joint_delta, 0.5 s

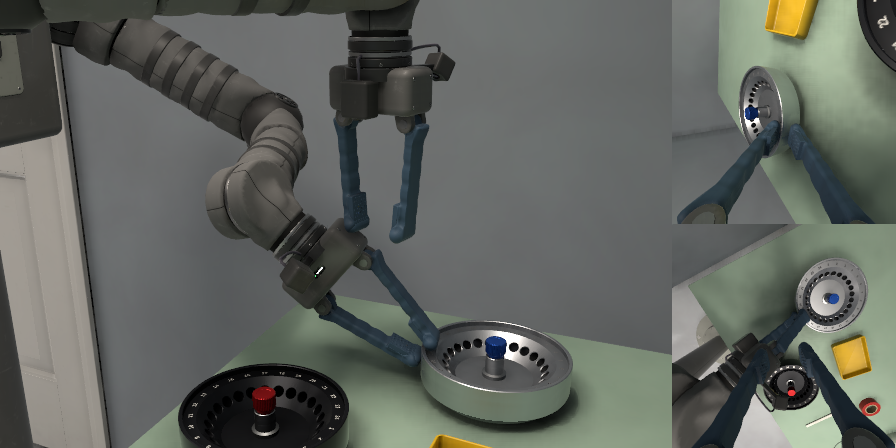R joints 93 -3 -93 53 -121 109 126, 620 65 188, 1 0 -100, 97 -26 1, 43. L joints 57 22 -81 94 37 -96 23, 666 77 46, 77 12 -62, -62 -9 -78, 13. Camera 851 -579 407, -38 87 -31, 92 40 0

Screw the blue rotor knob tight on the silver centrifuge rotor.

R496503499512501501506502 L513504516480554521465525
